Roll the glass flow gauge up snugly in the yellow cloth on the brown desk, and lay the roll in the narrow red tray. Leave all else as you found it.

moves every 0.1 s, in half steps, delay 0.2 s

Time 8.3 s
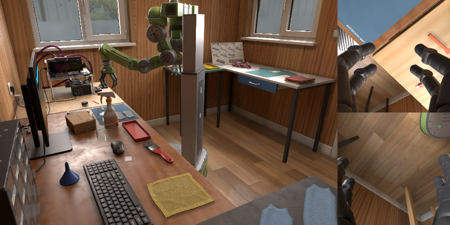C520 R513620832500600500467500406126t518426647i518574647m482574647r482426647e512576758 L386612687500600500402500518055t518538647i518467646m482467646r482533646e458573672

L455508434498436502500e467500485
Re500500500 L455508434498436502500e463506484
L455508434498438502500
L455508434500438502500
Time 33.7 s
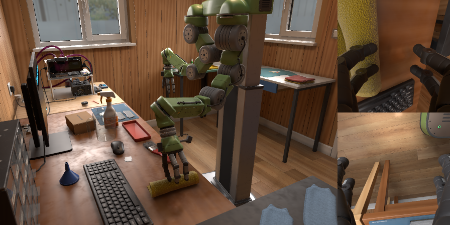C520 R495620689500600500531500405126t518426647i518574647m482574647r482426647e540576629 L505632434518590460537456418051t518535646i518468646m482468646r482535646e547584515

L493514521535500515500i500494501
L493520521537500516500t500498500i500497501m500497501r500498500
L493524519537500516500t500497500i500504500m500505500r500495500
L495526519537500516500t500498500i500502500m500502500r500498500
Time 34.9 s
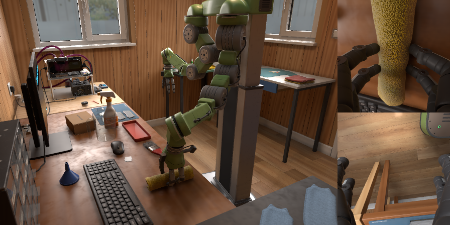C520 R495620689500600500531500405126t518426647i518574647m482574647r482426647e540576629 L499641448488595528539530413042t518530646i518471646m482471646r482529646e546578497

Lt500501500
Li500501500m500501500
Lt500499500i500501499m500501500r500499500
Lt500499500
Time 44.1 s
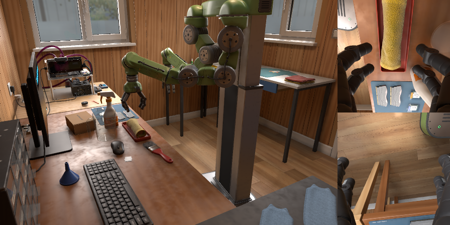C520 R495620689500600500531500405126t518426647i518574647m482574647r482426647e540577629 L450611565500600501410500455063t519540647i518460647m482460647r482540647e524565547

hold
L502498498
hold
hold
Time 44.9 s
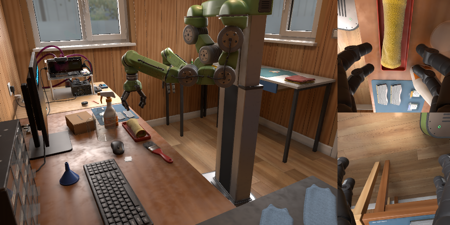C520 R495620689500600500531500405126t518426647i518574647m482574647r482426647e540577629 L450609565500600501410500455063t519540647i518460646m482460647r482540647e523564547

done
